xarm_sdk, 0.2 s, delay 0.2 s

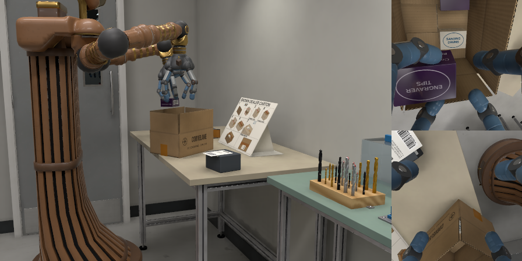R 479 -364 328, 0 0 -100, -61 80 0, 132, tips 0 -76 179, 75 0 179, 0 76 179, -75 0 179. L 491 -41 289, 18 -18 -97, 98 1 18, 66, tips 0 41 175, 44 5 177, -6 -44 177, -37 0 175. Base. Camera 284 -2208 467, 14 98 -16, 99 -14 0
right.set_servo_cartesian([478.9, -364.0, 328.3, 179.9, -0.2, -142.7])
right.set_gripper_position(573)
right.move_thumb(0.0, -75.6, 179.2)
right.move_index(74.9, 0.4, 179.3)
right.move_middle(0.4, 75.8, 179.1)
right.move_ring(-75.3, -0.2, 178.9)
left.set_servo_cartesian([491.2, -40.6, 288.9, 169.4, 10.2, 88.5])
left.set_gripper_position(289)
left.move_thumb(0.0, 41.5, 175.5)
left.move_index(44.0, 5.5, 176.7)
left.move_middle(-5.5, -44.5, 176.6)
left.move_ring(-37.1, -0.1, 174.6)
base.move(0.0, 0.0, 0.0)

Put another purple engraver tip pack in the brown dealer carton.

right.set_servo_cartesian([479.0, -363.3, 328.4, 179.9, -0.1, -142.7])
right.set_gripper_position(575)
right.move_thumb(0.0, -75.3, 179.2)
right.move_index(75.3, 0.4, 179.3)
right.move_middle(0.4, 76.1, 179.1)
right.move_ring(-75.9, -0.3, 178.9)
left.set_servo_cartesian([482.3, -61.5, 201.3, 169.3, 10.7, 87.1])
left.set_gripper_position(226)
left.move_thumb(0.0, 41.3, 175.3)
left.move_index(35.4, -0.2, 173.9)
left.move_middle(0.1, -35.8, 173.7)
left.move_ring(-36.6, -0.1, 173.8)
base.move(0.0, 0.1, 0.0)
